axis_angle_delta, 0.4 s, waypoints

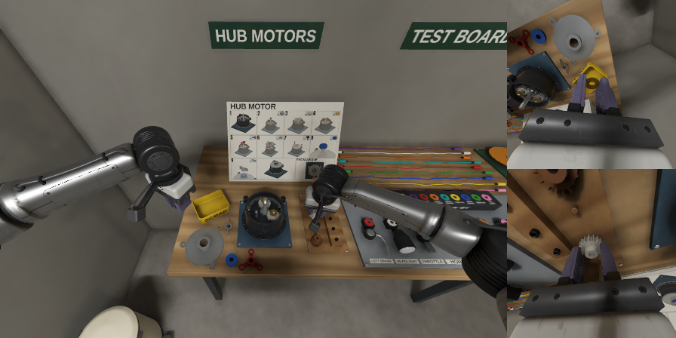R 610 -212 33, 14 -4 -99, 25 97 0, 28. L 537 190 184, 0 0 -100, 51 86 0, 19. Base. Head 0 46. Camera 241 0 611, 70 0 -72, 0 -100 0

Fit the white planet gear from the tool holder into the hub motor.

right position: -0.1 0.0 0.0; gripper: 0.0
left position: 0.0 0.0 0.0; gripper: 0.0
base: 0.0 0.0 0.0
